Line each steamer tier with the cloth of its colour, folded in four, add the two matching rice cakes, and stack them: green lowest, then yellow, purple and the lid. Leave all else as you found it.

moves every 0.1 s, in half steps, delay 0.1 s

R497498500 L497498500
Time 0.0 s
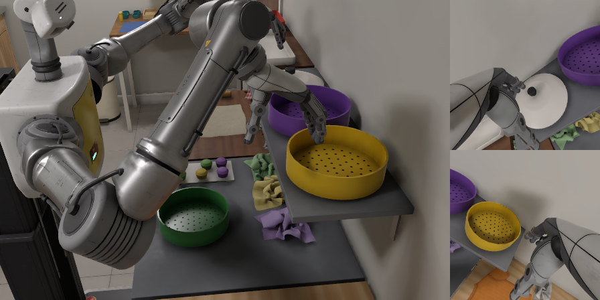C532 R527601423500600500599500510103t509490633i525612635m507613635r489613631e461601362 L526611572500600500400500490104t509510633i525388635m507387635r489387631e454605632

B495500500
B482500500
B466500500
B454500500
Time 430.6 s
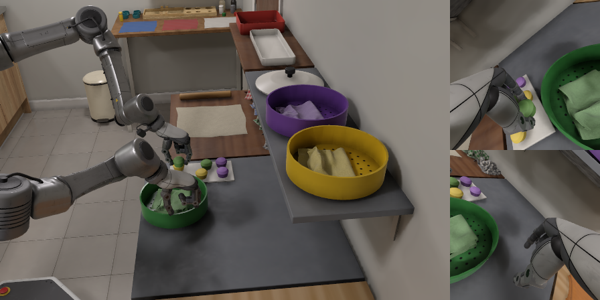C532 R469698487500600500594500535036t513514634i516587635m507547580r489543571e396627405 L458708559500600500400500492019t514475634i517427635m507452573r489456565e385605614

L500488438500512500500t499496499e519500461
L502494428500512500500t499496499e524502449
L504498415499510499500t499496500e527506438
L503500405499510499500t499496500e529514431
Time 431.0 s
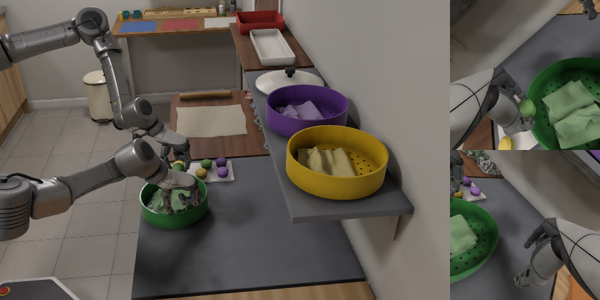C532 R469698487500600500594500535036t513514634i516587635m507547580r489543571e396627405 L458706545500600500400500501019t514475634i517427635m507452573r489456565e389604607

L504502402500510500500t499496500e528518426
L503504417500510500500t499496499e522514435
L500510438499508499500t499496499
L499520463t499496499
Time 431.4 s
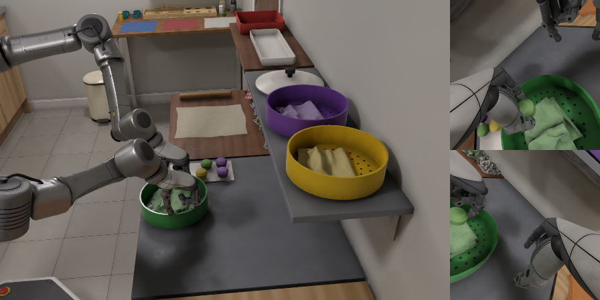C532 R469698487500600500594500535036t513514634i516587635m507547580r489543571e396627405 L459707526500600500400500508019t514475634i517427635m507452573r489456565e394606593

L497534481t499496499
L496542493t499496499
L496546496500502500500t499496499
L496538498t499496499e505534485
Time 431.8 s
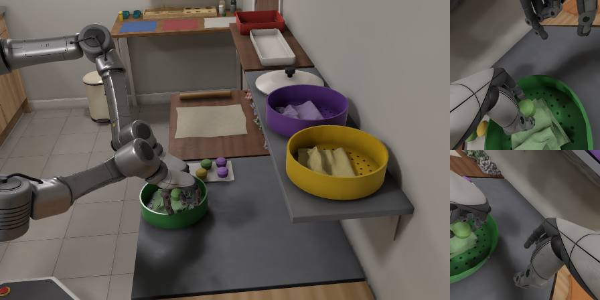C532 R469698487500600500594500535036t513514634i516587635m507547580r489543571e396627405 L459715522500600500400500509018t514475634i517427635m507452573r489456565e396613589

L497528500t499496500
L497520500t499496500
L497516503
L498506504
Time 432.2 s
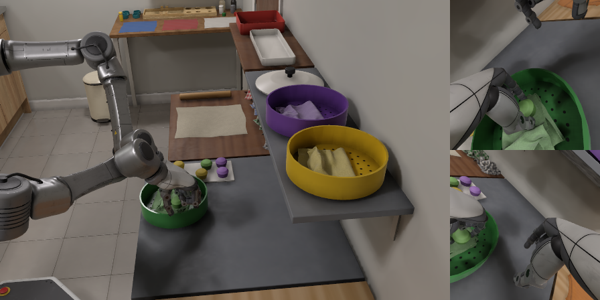C532 R469698487500600500594500535036t513514634i516587635m507547580r489543571e396627405 L459721522500600500400500510018t514475634i517427635m507452573r489456565e396618587

hold
hold
hold
hold
hold
L497498503
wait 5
Lt500496499m500500501r500500501
Lt500498499i500501500m500500502r500500503
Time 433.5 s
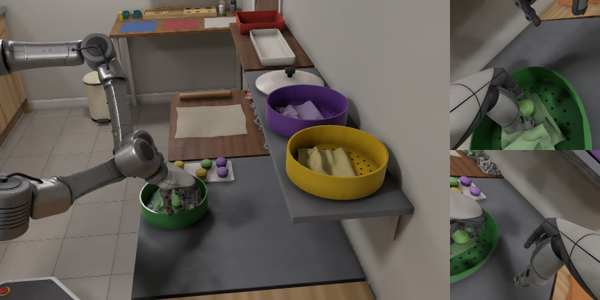C532 R469698487500600500594500535036t513514634i516587635m507547580r489543571e396627405 L459722522500600500400500510018t514475635i517427635m507452573r489456565e396619587

Lt500500499i500498500m500500506r500501505
Lt500501500i500497500r500501505
Lt500503500i500495500m500501504
Lt499506500i499492500m499500502
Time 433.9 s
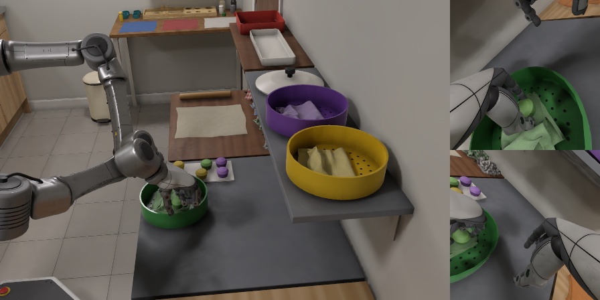C532 R469698487500600500594500535036t513514634i516587635m507547580r489543571e396627405 L459722522500600500400500510020t514475634i517425635m507453578r489457570e396619587

Lt499508500i500491500
Li500493500
hold
hold
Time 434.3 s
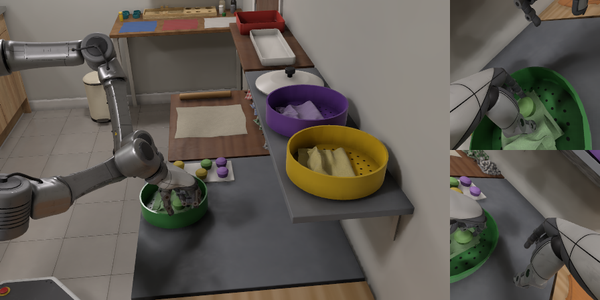C532 R469698487500600500594500535036t513514634i516587635m507547580r489543571e396627405 L459722522500600500400500510031t513482634i517416635m506453580r489457571e396619587

Lt500501500
hold
Li499499500
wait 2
L497484503i500499501
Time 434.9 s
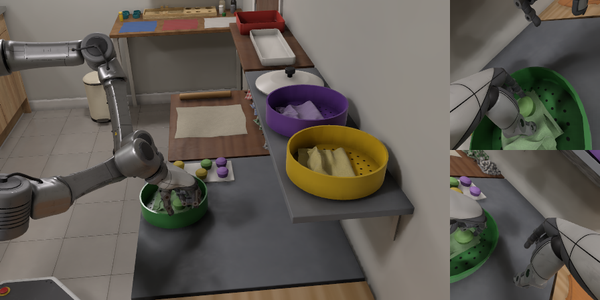C532 R469698487500600500594500535036t513514634i516587635m507547580r489543571e396627405 L459722522500600500400500510033t513484634i516415635m506453580r489457571e396619587

L497470503
L499462501
L499464501i500501500
L500464508500504500500
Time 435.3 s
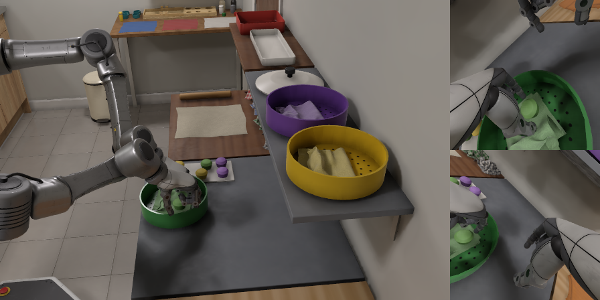C532 R469698487500600500594500535036t513514634i516587635m507547580r489543571e396627405 L459717522500600500400500509034t513484634i516413636m506453580r489457571e396616588

L503462521500508500500e493466517
L505462538500510500500e490464528
L507464550500512500500e488472535
L511470560500512500500e485474540
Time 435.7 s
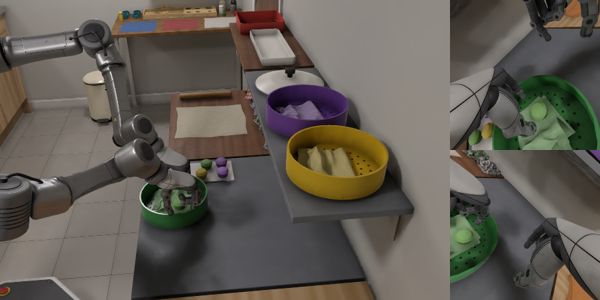C532 R469698487500600500594500535036t513514634i516587635m507547580r489543571e396627405 L460710526500600500401500514034t513484634i516414636m506453580r489457571e394609592

L514480566500512500500e485484540
L518488573500518500500e484488542
L521496580500524500500
L527500589500528500500
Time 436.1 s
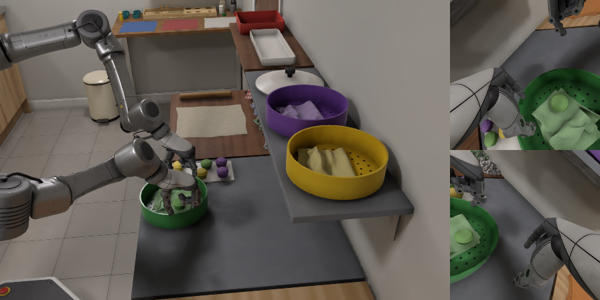C532 R469698487500600500594500535036t513514634i516587635m507547580r489543571e396627405 L463706539500600500403500524034t513484634i516414636m506453580r489457571e391604602

L531502596499528501500t500501500i500500499
L533502602499528501500
L535502598500528500500i500499500
L531504585500528497500
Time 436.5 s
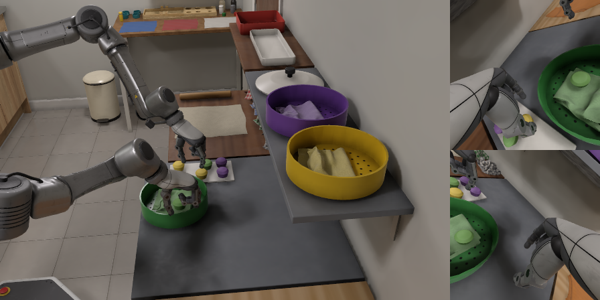C532 R469698487500600500594500535036t513514634i516587635m507547580r489543571e396627405 L470707559499600500410500544034t513484634i516414635m506453580r489457571e388602608

L526506571499528499500e513516475
L520510558500520500500e514532482
L515516543501514501500e509544492
L512526535500510500500
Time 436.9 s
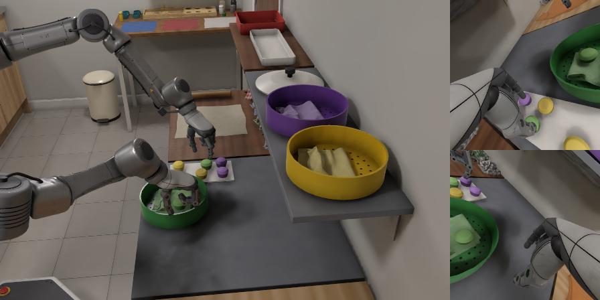C532 R469698487500600500594500535036t513514634i516587635m507547580r489543571e396627405 L477708575500600500420500560035t513485634i516413636m506453580r489457571e389604606

L510528526500508500500
L504520513
L498506504
hold
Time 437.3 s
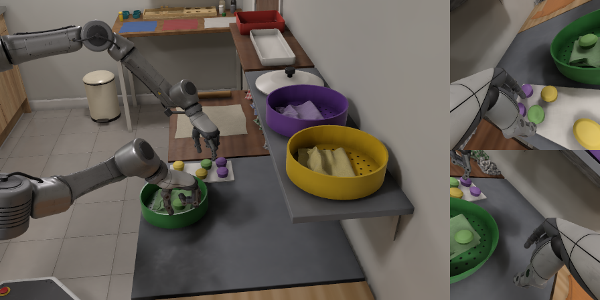C532 R469698487500600500594500535036t513514634i516587635m507547580r489543571e396627405 L479713580500600500424500565035t513485634i516413636m506453580r489457571e390612606

hold
L499512501e501534501
L499526501e500548506
L497532503e501550501
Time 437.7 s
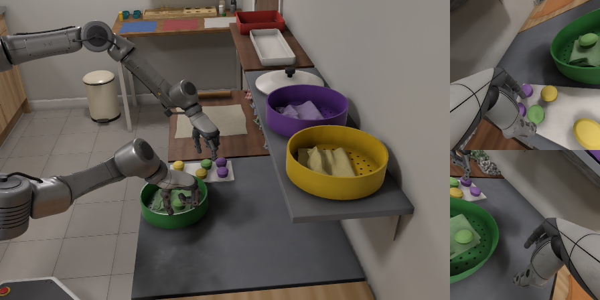C532 R469698487500600500594500535036t513514634i516587635m507547580r489543571e396627405 L479714580500600500424500565035t513485634i516413636m506453580r489457571e390614606

L497526500e503544497
L496524498
L496520498
L497518500
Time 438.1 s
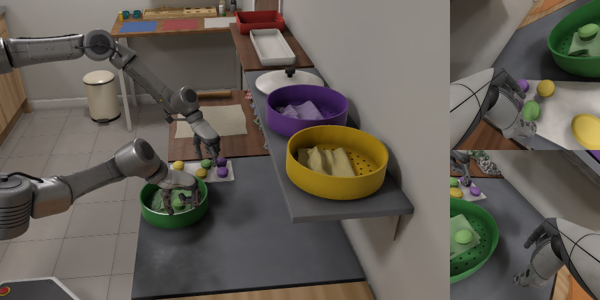C532 R469698487500600500594500535036t513514634i516587635m507547580r489543571e396627405 L479721580500600500423500564035t513485634i516413636m506453580r489457571e390621608

L497516500e500538497
Le500528497
L496502501
hold
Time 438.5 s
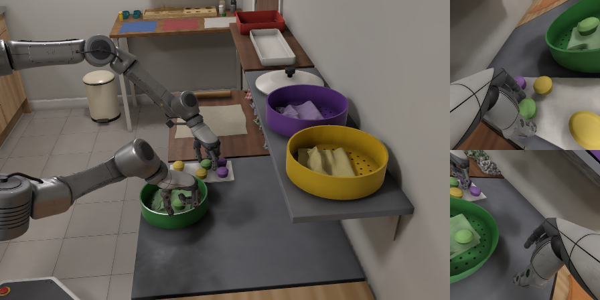C532 R469698487500600500594500535036t513514634i516587635m507547580r489543571e396627405 L479724581500600500423500564035t513485634i516413636m506453580r489457571e389625608

hold
hold
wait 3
L496496498
hold
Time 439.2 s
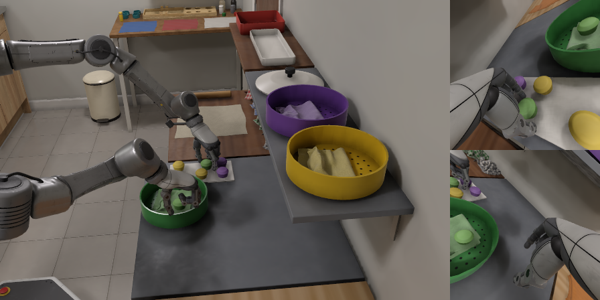C532 R469698487500600500594500535036t513514634i516587635m507547580r489543571e396627405 L479724580500600500423500564035t513485634i516413636m506453580r489457571e389625608

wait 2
Lt500497500i500503500
Lt501496500i500505500
Li500505500
L497498500t500497500i500506500
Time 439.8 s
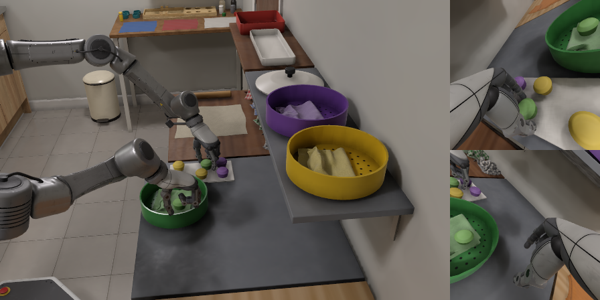C532 R469698487500600500594500535036t513514634i516587635m507547580r489543571e396627405 L479724580500600500423500564031t513482634i516416636m506453580r489457571e389625608

Lt500497500i500506500
Li500506500
Lt501497500i500506500
Lt501496500i500506499
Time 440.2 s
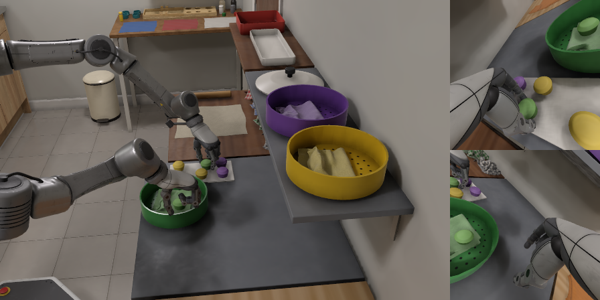C532 R469698487500600500594500535036t513514634i516587635m507547580r489543571e396627405 L479724580500600500423500564025t514479634i516422636m506453580r489457571e389625608

Li500507499
Lt500499500i500504499
Lt500496499i500505499m500500498r500500498
Lt500496499m501500496r500500497
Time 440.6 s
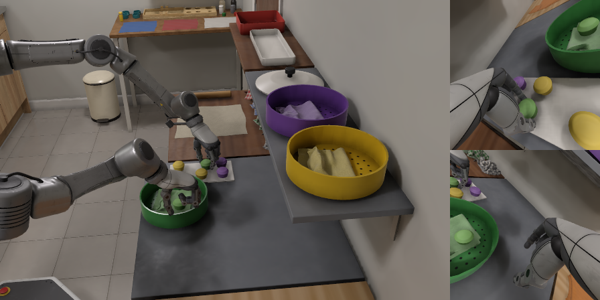C532 R469698487500600500594500535036t513514634i516587635m507547580r489543571e396627405 L479724580500600500423500564023t514478634i516426635m506453580r489457571e389625608

Lt500495499r500500497
Lm500500497r500500497
Lm500500497r500499498
Lt500496500r500499498
hold
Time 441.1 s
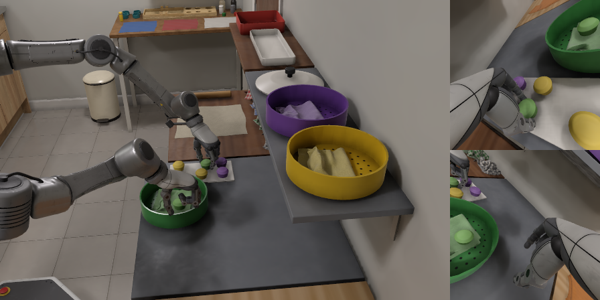C532 R469698487500600500594500535036t513514634i516587635m507547580r489543571e396627405 L479724580500600500423500564021t514477634i516426635m507453575r489456567e389625608

hold
L497488500
L497476500
L496468501e497490506
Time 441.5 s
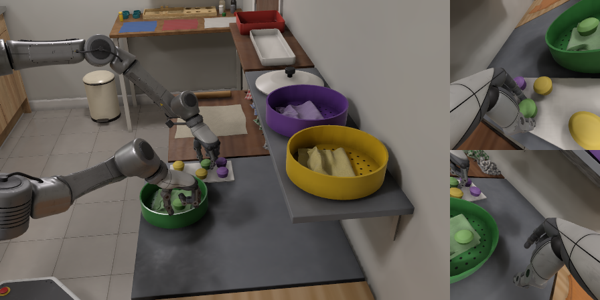C532 R469698487500600500594500535036t513514634i516587635m507547580r489543571e396627405 L479724580500600500423500564021t514477634i516426635m507453574r489456566e389625608

L494464500t500496499i501505499e497490508
L493460495500494500500e497480508
L489456488500490500500t500496499
L484456479500486500500t499496499
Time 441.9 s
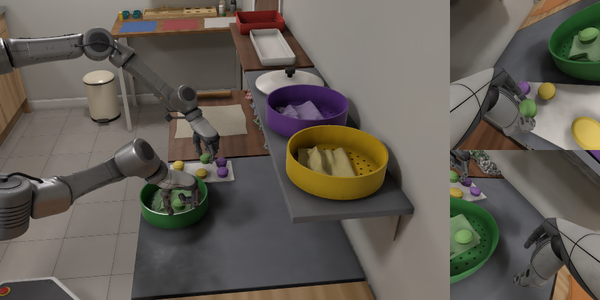C532 R469698487500600500594500535036t513514634i516587635m507547580r489543571e396627405 L479717580500600500423500563020t514477634i517427635m507453574r489456566e388619611

L482456474500486500500t499496500
L485470481t499496500
L493486493t499496500
L497498500499500501500t499496499
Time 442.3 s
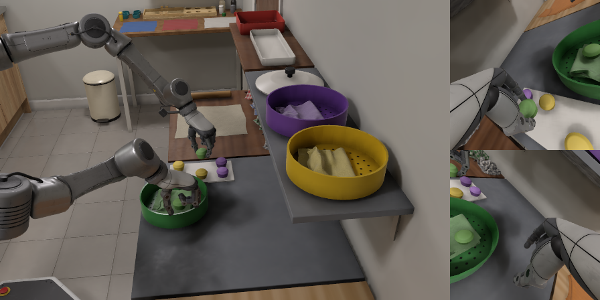C532 R469698487500600500594500535036t513514634i516587635m507547580r489543571e396627405 L476709575500600500417500556020t514477634i517427635m507453574r489456566e387609612

Lt499496499
L494498497500498500500t499496499
L486490475500490500500t499496499
L477484454500482500500t499496499
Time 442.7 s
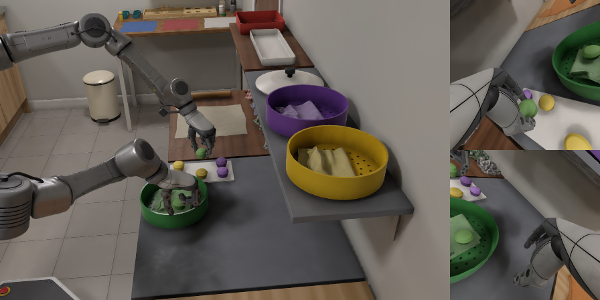C532 R469698487500600500594500535036t513514634i516587635m507547580r489543571e396627405 L476709575500600500417500556020t514476634i517427635m507453574r489456566e387609612

L473484441500480500500t499496499
L471488438501478499500t499496500
L472492436501478499500t499496500
L473494438500478500500t499496500
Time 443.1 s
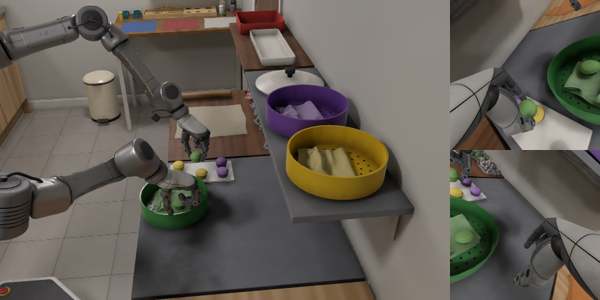C532 R469698487500600500594500535036t513514634i516587635m507547580r489543571e396627405 L471706564500600500410500544020t514476634i517427635m507453574r489456566e388601608

L471496435500478500500t499496499i500504500
L468500429500476500500t499496499
L467502425500476500500t499496499e517498450
L468504426500476500500t499497499e515512460
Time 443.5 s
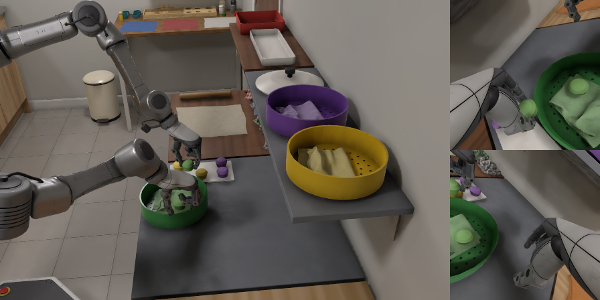C532 R469698487500600500594500535036t513514634i516587635m507547580r489543571e396627405 L466706550500600500404500528019t514476634i516427636m507453574r489456566e390596599

L472508442500478500500t499497499e514522468
L480512456500480500500t499496499e513526475
L489522473500486500500t499496499e512546492
L495534486t499496500e510560505
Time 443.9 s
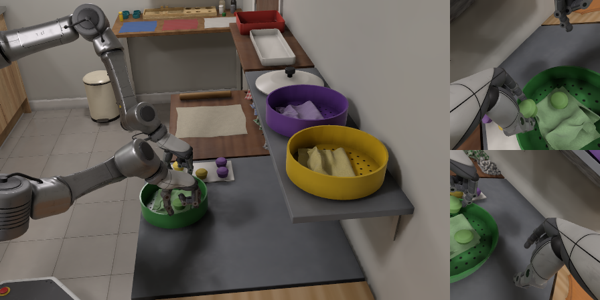C532 R469698487500600500594500535036t513514634i516587635m507547580r489543571e396627405 L461708537500600500401500512020t514476634i516427636m507453574r489456566e393598593

L496542496t499496500
L497544497t499496500
L497538500t499496499
L499528501t499496499
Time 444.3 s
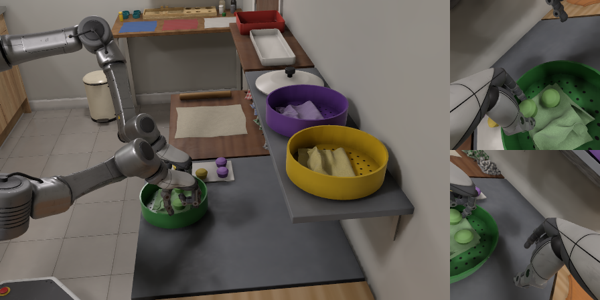C532 R469698487500600500594500535036t513514634i516587635m507547580r489543571e396627405 L460716535500600500400500509019t514476634i516427636m507453574r489456566e394609594

L497520500t499496499
L497516500t499497499
Lt500496500i500506499
L497502503
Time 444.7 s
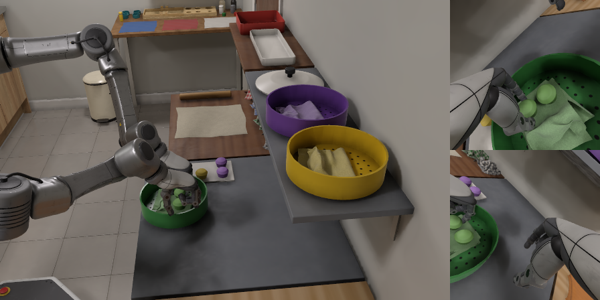C532 R469698487500600500594500535036t513514634i516587635m507547580r489543571e396627405 L460722535500600500400500509019t514476634i516427636m507453574r489456566e394614594

hold
Lt501494499i501506499
hold
hold
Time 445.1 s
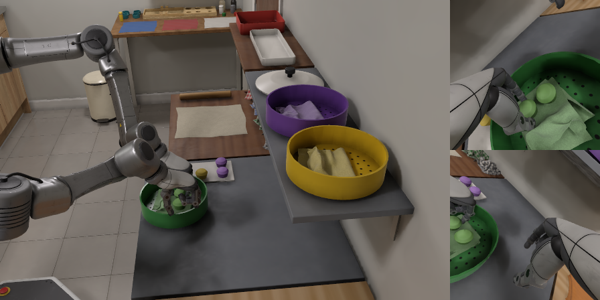C532 R469698487500600500594500535036t513514634i516587635m507547580r489543571e396627405 L460722535500600500400500509019t514476634i516428636m507453574r489456566e394614594

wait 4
L499498501
hold
Lt500497500i500501499m500500502r500500502
Lt500499500i500497500r500501505
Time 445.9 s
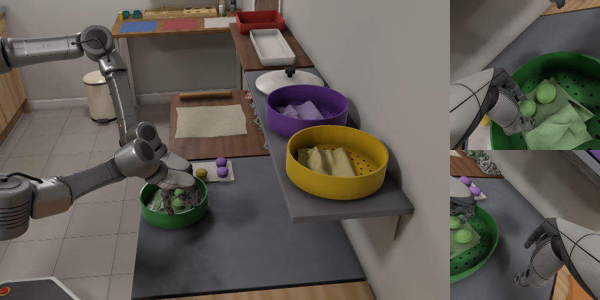C532 R469698487500600500594500535036t513514634i516587635m507547580r489543571e396627405 L460722535500600500400500509018t514475634i516428636m507453574r489456566e394615594

Lt500499500i500495500m500500502r500501505
Lt500500499i500496500m500500502
Lt500500499m500500502
Lt500502500i500497499m500500502
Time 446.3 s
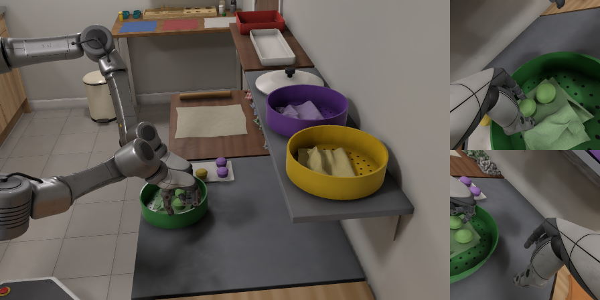C532 R469698487500600500594500535036t513514634i516587635m507547580r489543571e396627405 L460722535500600500400500509020t514475634i516424636m507453576r489457571e394615594

Lt499505500i500493499m499500502
Lt499508501i500490500m499500503
Lt499507500i500493500
hold
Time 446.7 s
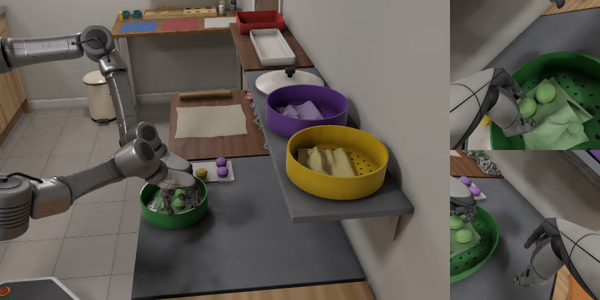C532 R469698487500600500594500535036t513514634i516587635m507547580r489543571e396627405 L460722535500600500400500509028t514479634i516417635m506453579r489457571e394615594

Li500499500
hold
hold
Li500500501
hold
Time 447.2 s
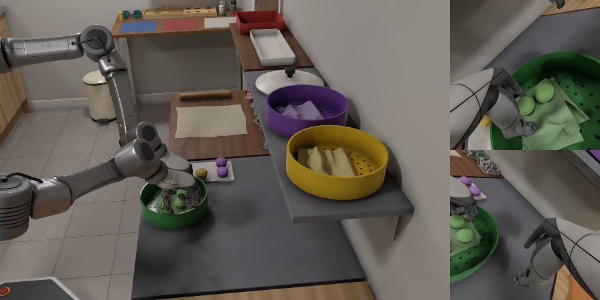C532 R469698487500600500594500535036t513514634i516587635m507547580r489543571e396627405 L460722535500600500400500509034t513484634i516414635m506453580r489457571e394614594

hold
hold
Li500500499
L497490503
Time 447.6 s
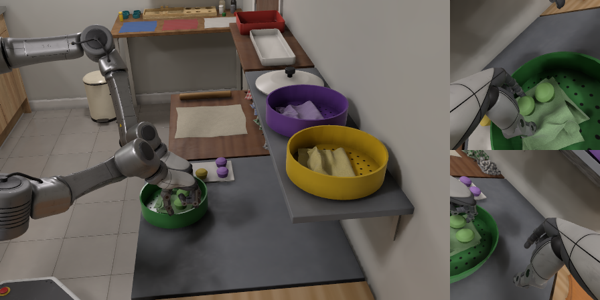C532 R469698487500600500594500535036t513514634i516587635m507547580r489543571e396627405 L460722535500600500400500509034t513484634i516414636m506453580r489457571e394614594

L497476503
L499466501
L497462500e497482506
L497462506500498500500t500501500e497486508
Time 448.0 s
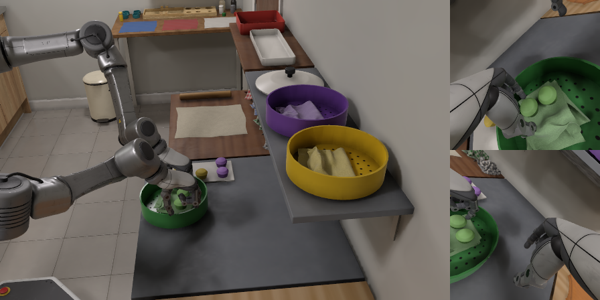C532 R469698487500600500594500535036t513514634i516587635m507547580r489543571e396627405 L460717535500600500400500509034t513484634i516414635m506453580r489457571e394611595

L497464511500496500500
L496464522500496500500i500499500
L493464534500496500500
L491464546500496500500t500501500
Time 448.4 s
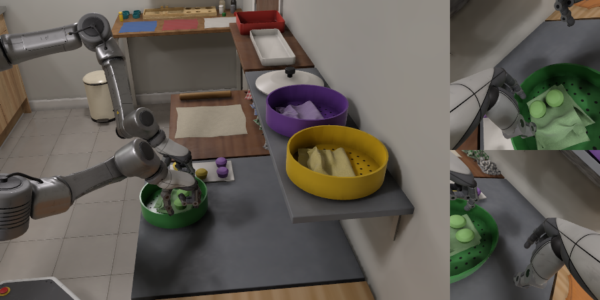C532 R469698487500600500594500535036t513514634i516587635m507547580r489543571e396627405 L460710538500600500400500507035t513485634i516414635m506453580r489457571e392607598

L490464555500496500500
L491472546500496500500
L495486524
hold
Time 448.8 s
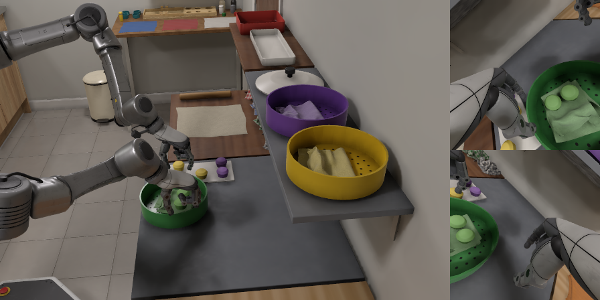C532 R469698487500600500594500535036t513514634i516587635m507547580r489543571e396627405 L458704548501600500400501504036t513485634i516414635m506453580r489457571e389601606

L500498500501500501500
hold
hold
L496498501
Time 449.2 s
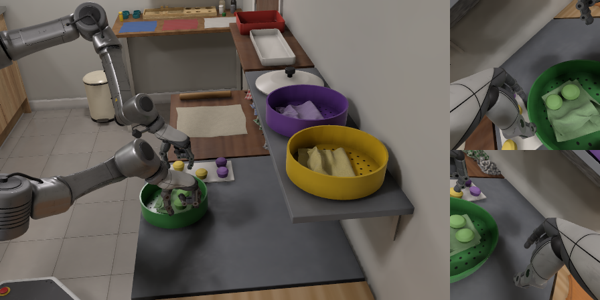C532 R469698487500600500594500535036t513514634i516587635m507547580r489543571e396627405 L459704548500600500400500504036t513485634i516414635m506453580r489457571e388600606

hold
R499500501 L499500501
Re503500506 Le506500492
Re501496507 Le508498490
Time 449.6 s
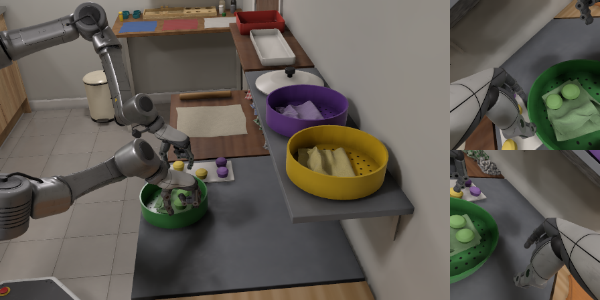C532 R469698487500600500594500535036t513514634i516587635m507547580r489543571e396627405 L459704548500600500400500504036t513485634i516414635m506453580r489457571e388600606

R497498500e502492509 Le507498493
Re502492509 Le507502496
Re502492509 L497500500e509502495
Re501490510 Le507502493
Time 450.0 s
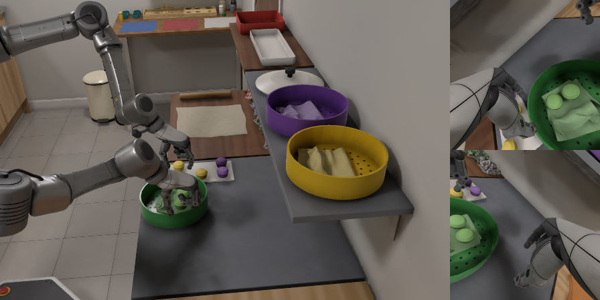C532 R469698487500600500594500535036t513514634i516587635m507547580r489543571e396625406 L459704548500600500400500504036t513485634i516414635m506453580r489457571e389599606

Re501490510 Le506502495
Re501492510 Le506502495
Re499494511 Le506502495
Re499490511 Le505500493
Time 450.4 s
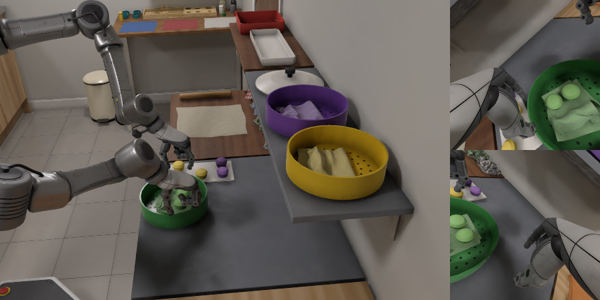C532 R469698487500600500593500535036t513514634i516587635m507547580r489543571e396622407 L459704548500600500400500504036t513485634i516414635m506453580r489457571e390598605

Re501488513 Le505500493
Re501490513 Le503502494
Re499492511 Le502500493
Re499490511 L496498501e502500493
